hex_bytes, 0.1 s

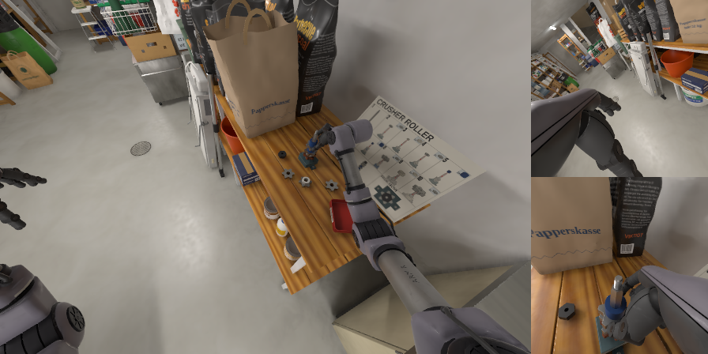R 213 567 548, -47 88 4, 23 8 97, 21, tips 13 22 124, 23 72 126, 5 44 67, -11 40 59, -27 38 54. L -551 371 181, 0 100 0, 36 0 -93, 96, tips 15 12 123, 26 -105 124, 5 -106 125, -16 -106 122, -40 -102 103. Base. Camera 682, 0 83 56, 100 0 0

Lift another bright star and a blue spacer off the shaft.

8387F67A2800800800EF08008008008008008008008008008008008007FF8087F2800800800800800800000800800800800800800800800800800800800800800800800800800
